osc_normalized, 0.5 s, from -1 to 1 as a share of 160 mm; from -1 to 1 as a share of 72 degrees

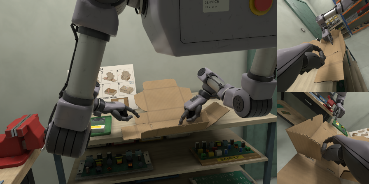R 420 -136 853, 0 6 -100, 3 100 6, 0, tips 32 78 94, 27 115 119, 5 40 64, -11 37 59, -27 36 54. L 394 188 910, 14 -34 -93, -34 86 -37, 0, tips 33 -78 95, 26 -110 122, 5 -40 64, -11 -37 59, -27 -36 54. Base. Camera -448 237 1268, 96 -13 -25, -16 -98 -8

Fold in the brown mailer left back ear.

[0.000, 0.000, 0.000, 0.000, 0.000, 0.000, 1.00, 0.000, 0.000, 0.000, -0.001, -0.047, 0.010, 0.000, 0.000, 0.000, 0.000, 0.000, 0.000, 0.000, 0.000, 0.000, -0.001, 0.007, 0.003, 0.000, 0.000, 0.000, 1.00, 0.000, 0.000, 0.000, 0.000, 0.000, 0.000, 0.000, 0.000, 0.000, 0.000, 0.000, 0.000, 0.000, 0.000, 0.000, 0.000, 0.000, 0.000]
